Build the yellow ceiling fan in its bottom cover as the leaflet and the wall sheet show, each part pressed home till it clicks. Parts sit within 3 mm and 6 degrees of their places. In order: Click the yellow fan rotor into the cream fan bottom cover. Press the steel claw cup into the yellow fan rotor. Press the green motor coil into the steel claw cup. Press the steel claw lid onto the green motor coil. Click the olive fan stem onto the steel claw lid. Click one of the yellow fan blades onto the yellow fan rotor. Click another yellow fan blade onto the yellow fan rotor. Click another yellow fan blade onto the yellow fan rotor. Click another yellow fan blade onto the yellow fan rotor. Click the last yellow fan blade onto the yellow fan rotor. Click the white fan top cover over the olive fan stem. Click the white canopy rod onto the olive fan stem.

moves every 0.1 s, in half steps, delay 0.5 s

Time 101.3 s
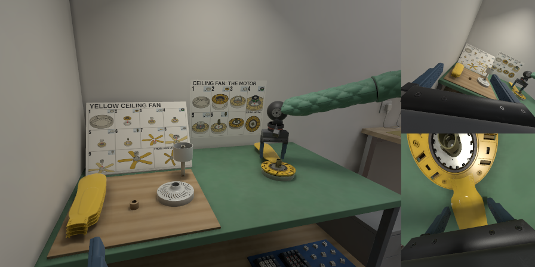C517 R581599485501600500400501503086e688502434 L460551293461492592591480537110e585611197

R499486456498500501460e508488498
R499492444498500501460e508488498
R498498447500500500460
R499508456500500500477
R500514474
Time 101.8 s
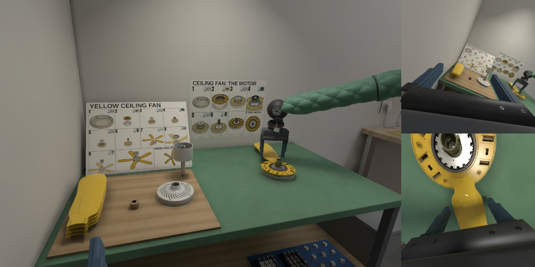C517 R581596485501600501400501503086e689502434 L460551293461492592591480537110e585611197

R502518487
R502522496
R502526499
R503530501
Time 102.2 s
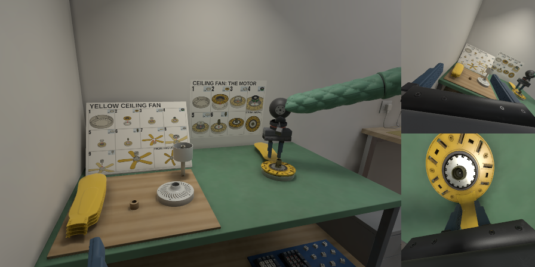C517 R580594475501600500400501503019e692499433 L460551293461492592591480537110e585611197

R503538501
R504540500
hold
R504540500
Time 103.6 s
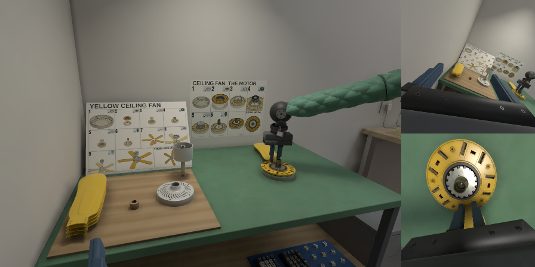C517 R580597471500600500400500503017e692501432 L460552293461492592591480537110e585611197

R419454449500494500540
R413470443498494501537
R408480439498494501500
R411490440500496500500
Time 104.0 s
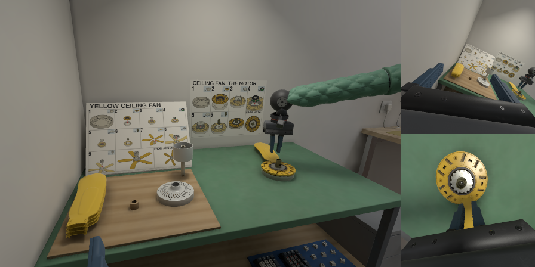C517 R578583469500600500400500502017e694497432 L460551293461492592591480537110e585611197

R410498438500496500500e404516531
R410500438500494500500
R407500437500494500500
R408502439500494500500
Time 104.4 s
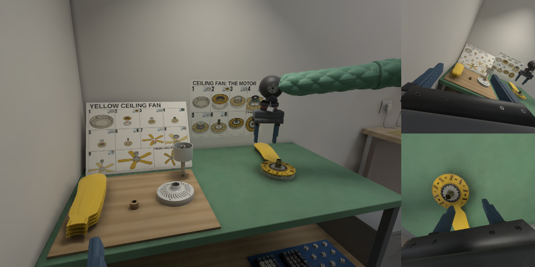C517 R561571459500600500400500498074e685498436 L460551293461492592591480537110e584611197

R407502437498494501500
R411502440498494501500e389516514
R410502438501494502500
R406500436501494502500
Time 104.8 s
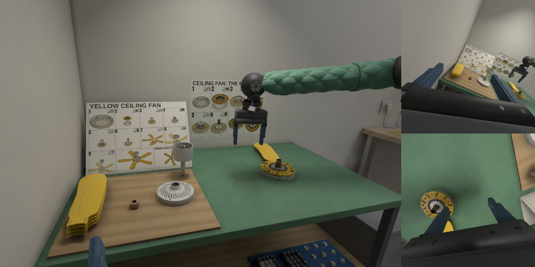C517 R542569446500600500400500495088e668501442 L460551293461492592591480537110e585611197

R407500437500494500500
R407500440500494500500
R407500437499494503500e378510493
R411500440499496503500
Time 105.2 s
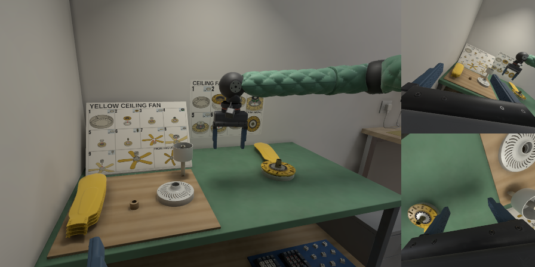C517 R525569435501600500400501491088e649506445 L460551293461492592591480537110e585611197

R408500439501496502500
R407502437500494500500
R410502438500494500500e377506472
R410500438500494500500
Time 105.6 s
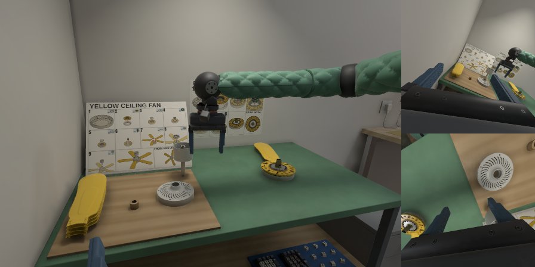C517 R505570421501600500401501487088e627510446 L460551293461492592591480537110e585611197

R411500440501494502500
R407500437499494503500
R408500439499494503500e381504451
R408502439501494502500e379500445
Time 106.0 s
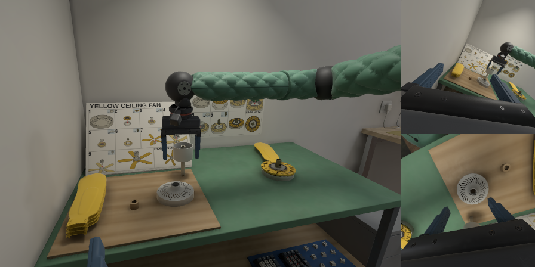C517 R482570407500600500402500483088e605512443 L460551293461492592591480537110e585611197

R410504438501494502500e383502440
R409510436e384506433
R411518440500496500500e387510427
R416526444500494500500e394512424
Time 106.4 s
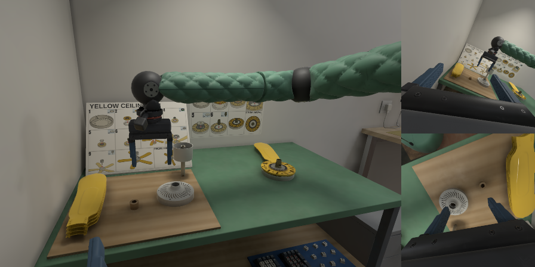C517 R465570395501600500402501479088e584513436 L460551293461492592591480537110e585611197

R430538451e411518428
R446546463499496503500e428522436
R471542480
R490532492
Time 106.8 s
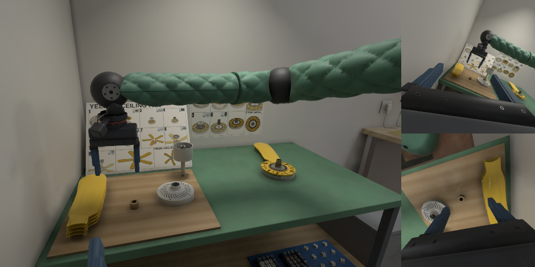C517 R443571381500600500403500475088e563514426 L460551293461492592591480537110e586611197

R500514500501500502500
R503504501
hold
hold
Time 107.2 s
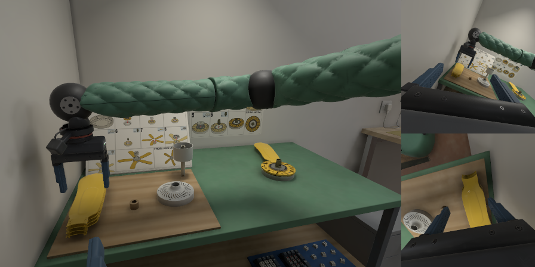C517 R427578371501600500404501472088e548516414 L460551293461492592591480537110e586611197

R501512506
R498526513
R499542517
R498548515
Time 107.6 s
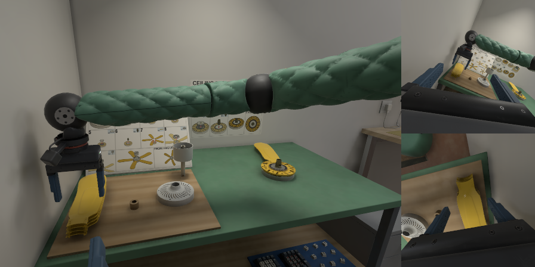C517 R425582369500600500404500471088e546518413 L460551293461492592591480537110e586611197

R500546512
R500532504
R503518501
hold
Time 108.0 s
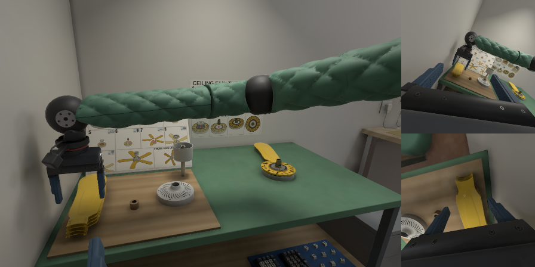C517 R425585371500600500404500471088e546520412 L460551293461492592591480537110e586611197

hold
R503500501500500500469
hold
hold
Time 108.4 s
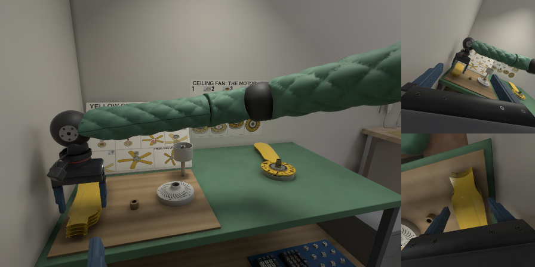C517 R424593373500600500404500471088e546524410 L460551293461492592591480537110e586611197

hold
R504496500
R504484500e481488488
R503472501
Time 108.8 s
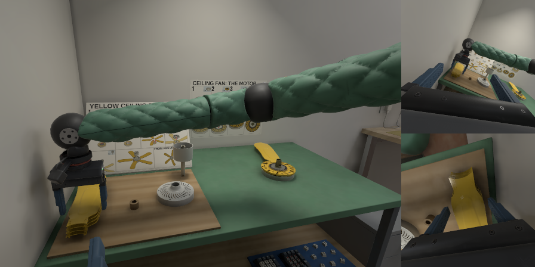C517 R424594373500600500404500471085e546525410 L460551293461492592591480537110e586611197

R503464501
R503466501
R503476501
hold
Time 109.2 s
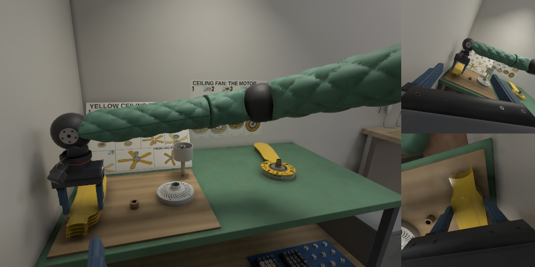C517 R424594373500600500404500471072e546525410 L460551293461492592591480537110e586611197

hold
hold
R508490502501498502500
R518482503501494502500
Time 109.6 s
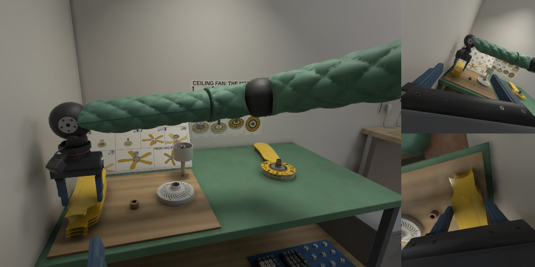C517 R424587373500600500404500471072e546521412 L460551293461492592591480537110e586611197

R540476511500486500500
R565478518500478500500e532488529
R587482526500470500500e551488541
R601486530499464498500e563490546
R605492529499462498500e568490545
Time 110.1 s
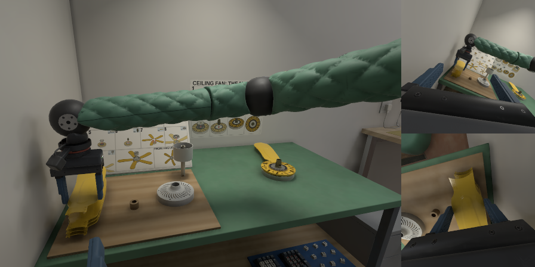C517 R425586373500600500405500470072e547520412 L460551293461492592591480537110e586611197

R605496529499460498500
R606498531499460498500
R606500531499462498500
R606500531500462500500
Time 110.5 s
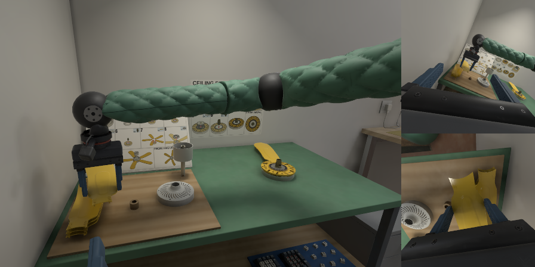C517 R439581377499600501411500454072e557518421 L460551293461492592591480537110e586611197

R606500531500460500500e575486531
R605500534499460498500e576484528
R601502534499462498500e574482525
R595502536499462498500
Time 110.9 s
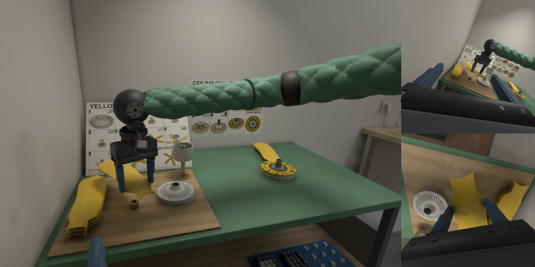C517 R460580383500600500428500431072e575516432 L460551293461492592591480537110e586611197

R592500539500462500500
R591500540500462500500
R587502543500462500500
R585502546500460500500e569478509
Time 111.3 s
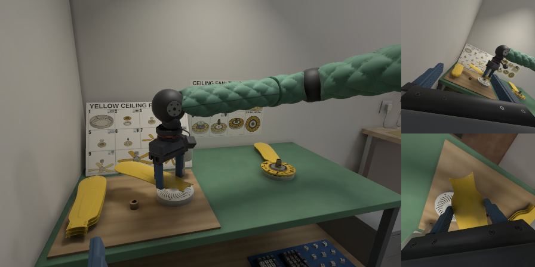C517 R481580390500600500450500414072e596513440 L460551293461492592591480537110e585611197

R582502548500460500500
R575500550500462500500
R574502551499462498500
R570500556500462500500
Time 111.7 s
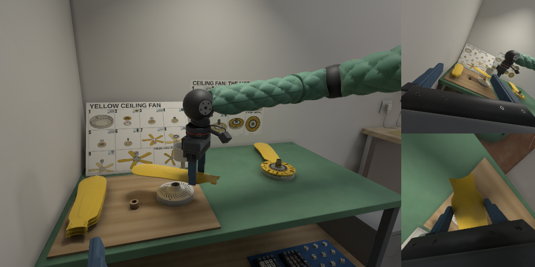C517 R500580398499600500475500403072e616510445 L460551293461492592591480537110e585611197

R566500558500462500500
R566502561500462500500e555476497
R564502562502462499500e549478496
R562500563502462499500e552484494
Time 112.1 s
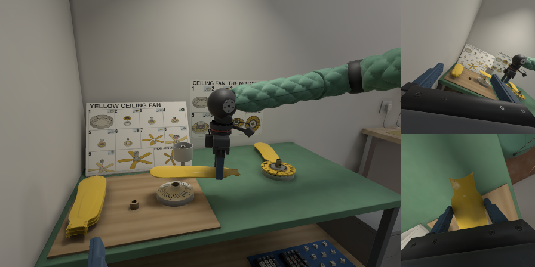C517 R516580408499600500504500400072e635506446 L460551293461492592591480537110e585611197

R562500563500462500500e553488491
R560502564500462500500e549484491
R559506562500462500500
R558510560500462500500
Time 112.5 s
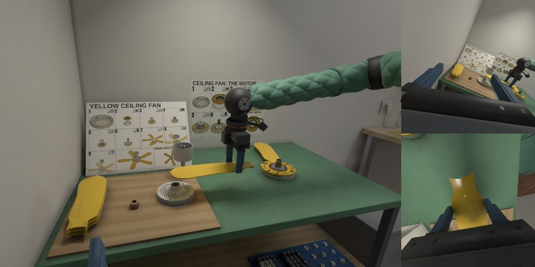C517 R530581420500600499531500405072e650502446 L460551293461492592591480537110e585611197

R558514560500462500500
R555520555501466502500
R546526544501472502500
R530526529500482500500
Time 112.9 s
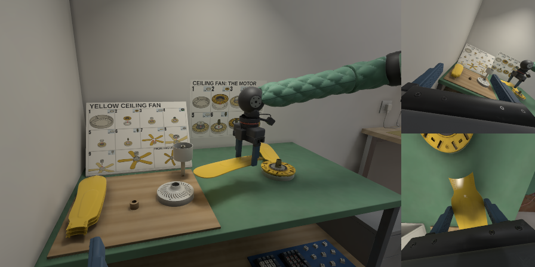C517 R540580432500600500553500415072e664498443 L460551293461492592591480537110e585611197

R515524517500490500500
R506516506
hold
hold
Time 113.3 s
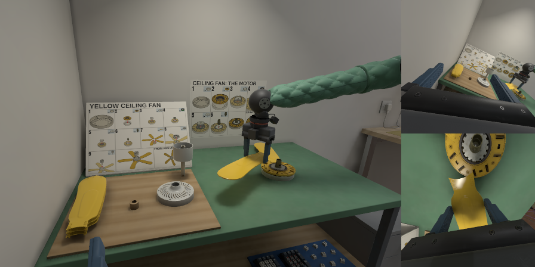C517 R553584445500600500575500434072e675497440 L460551293461492592591480537110e585611197

hold
R508506490
R515514479
R527526460e508498498
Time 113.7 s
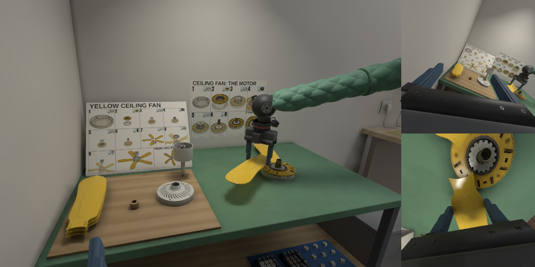C517 R556588448500600500580500440072e677498439 L460551293461492592591480537110e585611197

R534532448
R530534453
R520530471
R512526485
R505518497
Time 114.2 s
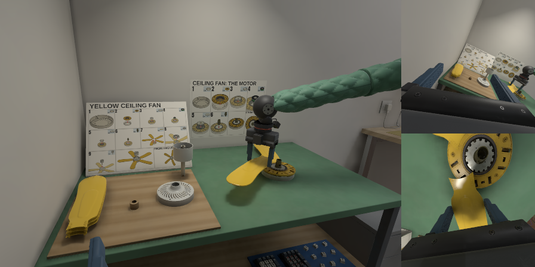C517 R557589446500600500580500439072e679498439 L460551293461492592591480537110e585611197

R502514499
R502514499
hold
hold
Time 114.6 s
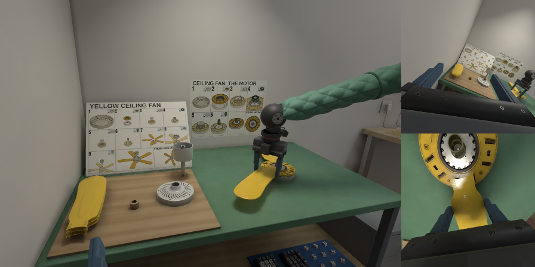C517 R562595437500600500580500440072e682499437 L460551293461492592591480537110e585611197

hold
R503502501
hold
hold
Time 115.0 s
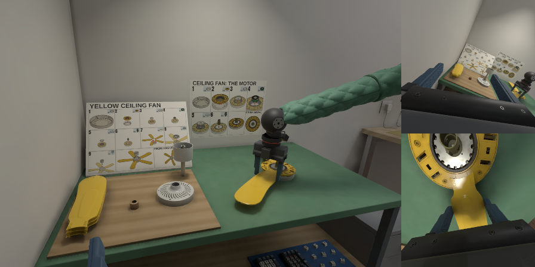C517 R563599437500600500580500439072e681500437 L460551293461492592591480537110e585611197

R503504501
hold
hold
R503504501500500500514
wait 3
R502498499
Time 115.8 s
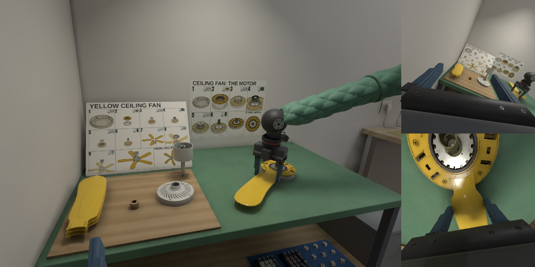C517 R563599437500600500580500439072e681500437 L460551293461492592591480537110e585611197

R502490499
R505484504500500500460
R514482515500500500460
R526484526500500500460
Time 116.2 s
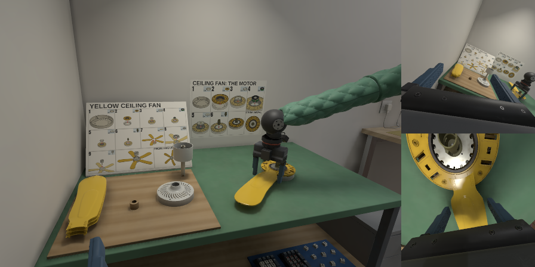C517 R563599437500600500580500439086e681500437 L460551293461492592591480537110e585611197

R535488537500500500460
R539494544500500500471
R533502538
R525510529
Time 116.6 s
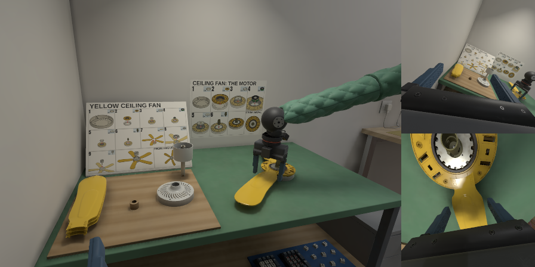C517 R563597437500600500580500440078e682499437 L460551293461492592591480537110e585611197

R514516515
R508520505
R503524501
R503530501
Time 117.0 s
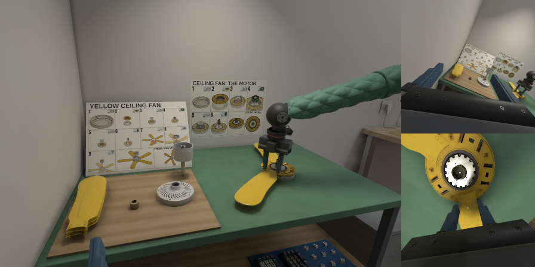C517 R570595445500600500580500439031e688497435 L460551293461492592591480537110e585611197

R503538501
R506542501
R506544501
hold
